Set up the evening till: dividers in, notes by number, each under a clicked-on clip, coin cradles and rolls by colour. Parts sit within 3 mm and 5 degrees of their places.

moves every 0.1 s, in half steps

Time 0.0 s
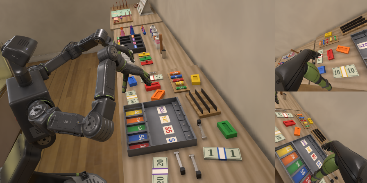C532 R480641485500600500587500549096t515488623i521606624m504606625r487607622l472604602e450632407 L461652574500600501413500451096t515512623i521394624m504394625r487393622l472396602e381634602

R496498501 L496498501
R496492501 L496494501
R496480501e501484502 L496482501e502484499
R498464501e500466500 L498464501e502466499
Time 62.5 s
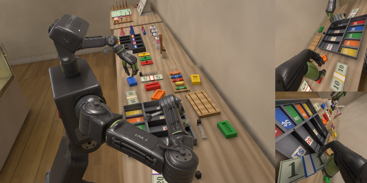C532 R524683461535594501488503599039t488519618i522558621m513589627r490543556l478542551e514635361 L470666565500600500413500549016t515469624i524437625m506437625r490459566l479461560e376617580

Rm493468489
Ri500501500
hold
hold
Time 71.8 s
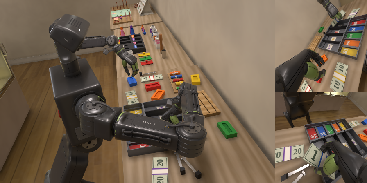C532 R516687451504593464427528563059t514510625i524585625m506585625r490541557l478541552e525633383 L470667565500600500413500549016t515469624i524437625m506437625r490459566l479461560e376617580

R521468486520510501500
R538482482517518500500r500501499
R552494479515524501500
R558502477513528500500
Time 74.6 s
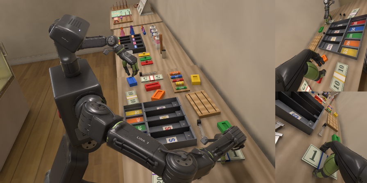C532 R566708435500600499502501600080t514500624i524595625m506594625r490541558l478541552e513642363 L470666565500600500413500549016t515469624i524437625m506437625r490459566l479461560e376618580

Rt501495500i500510499r500499508
Rt500502501i500497500m500506500l500499503
Ri500492501l500500502
Rt500502500m500502500r500500502l500500502
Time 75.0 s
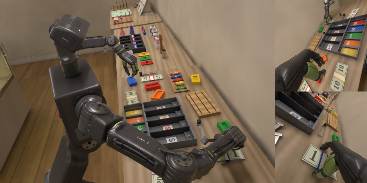C532 R566708435500600499502501600085t515499624i524595625m506602625r490540564l478539557e513642363 L470666565500600500413500549016t515469624i524437625m506437625r490459566l479461560e376618580

Ri500497500m500501500r500500502
Rt500501500m500499500l500500502
R499498498
R504490499m500498500
R513482500m500497500
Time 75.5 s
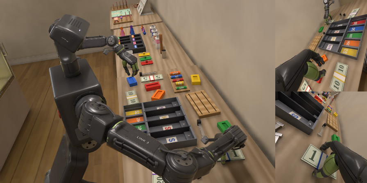C532 R567707435500600499502501600082t515500624i524593625m506601625r490540566l478539559e514642363 L470667565500600500413500549016t515469624i524437625m506437625r490459566l479461560e376618580

R530484500m500495500
R545492496m500493500
R554496498502498499500e524498542
R554498498e526500548
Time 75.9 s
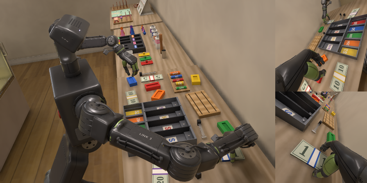C532 R577706435500600500501500600079t515500624i524593625m506594625r490540566l478539559e517642370 L470666565500600500413500549016t515469624i524437625m506437625r490459566l479461560e376617580

R548500498
R540504498500500500500
R523510498
R508516497
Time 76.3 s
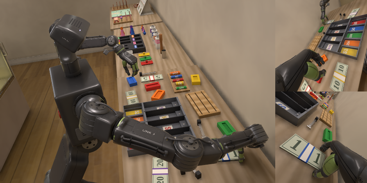C532 R584707435500600500501500600078t515500624i524593625m506593625r490540566l478539559e521643379 L470667565500600500413500549016t515469624i524437625m506437625r490459566l479461560e376617580

R499512498
R497504499
hold
Rt500505500i500494500m500494501
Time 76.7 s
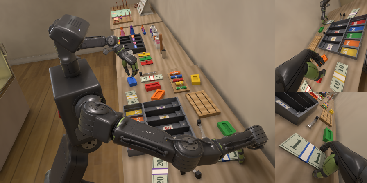C532 R584708435500600501501499600078t515500624i524593625m506593625r490540566l478539559e521644380 L470666565500600500413500549016t515469624i524437625m506437625r490459566l479461560e376617580

hold
Rt500505500i500494500
Rt500505500i500494500m500495500
Rt500505500i500494500m500495500
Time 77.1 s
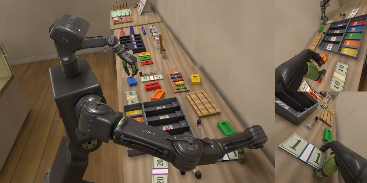C532 R584708435500600501501499600067t515506624i524585625m506590625r490540566l478539559e521644380 L470667565500600500413500549016t515469624i524437625m506437625r490459566l479461560e376618580

Rt500505500i500494500m500495500
Rt501509500r500500499
Rt502528497i499486499m499487499r500500497l501500498
Rt504545489i498476497m499479496
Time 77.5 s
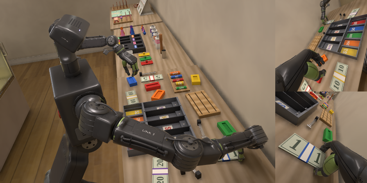C532 R584708435500600501501499600061t514510624i524585625m506586625r490540564l479539558e521644380 L470667565500600500413500549016t515469624i524437625m506437625r490459566l479461560e376618580

Rt505549486i497473495m499478495r500500497l501501497
Rt505550484i497469494m500476494r500500497
Rr500500497l500500498
Rr500500497l500500498
Rr500500497l500500498
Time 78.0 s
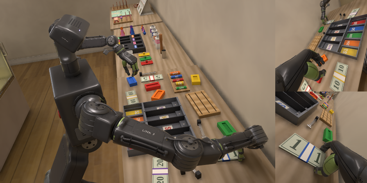C532 R584708435500600501501499600059t514511625i524585625m506586625r490540561l479540555e521644380 L470667565500600500413500549016t515469624i524437625m506437625r490459566l479461560e376618580

hold
R497502497r500501497l500501498
R497492497
R499480496
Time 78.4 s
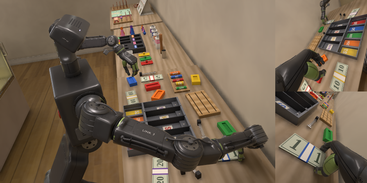C532 R584708435500600500501500600059t514511625i524585625m507585625r490541557l478541552e521644380 L470667565500600500413500549016t515469624i524437625m506437625r490459566l479461560e376618580

R499462498r499501499l500501498
R497452499
R497456499
R497466499r500502499
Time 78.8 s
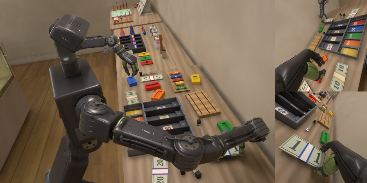C532 R584699435501600500501500600059t514511625i524585625m507585625r490542556l478542551e521640377 L470666565500600500413500549016t515469624i524437625m506437625r490459566l479461560e376617580

R497480499
hold
hold
hold
R497482499
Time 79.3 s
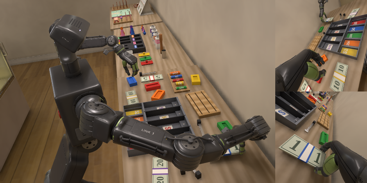C532 R584698435500600500501500600059t514511625i524585625m507585625r490543556l478542551e521639377 L470666565500600500413500549016t515469624i524437625m506437625r490459566l479461560e376617580

R494464500
R479446507501498497500e496474476
R457442517500496494500e488468460
R430456529500496489500
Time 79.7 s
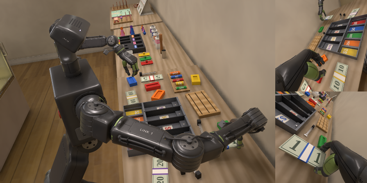C532 R580688437503600500500500600059t514511625i524585625m507585625r490543556l478542551e520634371 L470666565500600500413500549016t515469624i524437625m506437625r490459566l479461560e376617580

R406474540502496487500
R397484545501494485500
R398484547501492485500
R398486547501492485500
